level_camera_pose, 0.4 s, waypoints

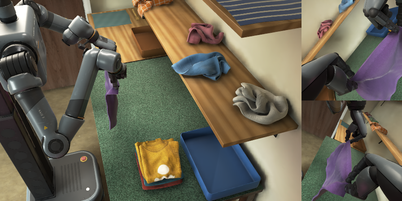R -160 767 938, 0 100 0, 14 0 99, 1, tips 17 27 123, 23 45 123, 6 45 64, -14 43 57. L -211 768 1114, -1 99 13, -100 1 -8, 0, tips 15 -34 124, 24 -48 124, 6 -45 63, -14 -43 56. Base. Camera 1070, -1 68 73, 100 2 0
R460692484500600500514500599001t500500500i500500500m500500500r500500500 L447692528499599513400501492000t500500500i500500500m500500500r500500500 B500500500

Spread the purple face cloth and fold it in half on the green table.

R463700485500600500514500599000t502512497i499493497r500499501 L450700529499600509401500488000t503484495i499514494m500500501
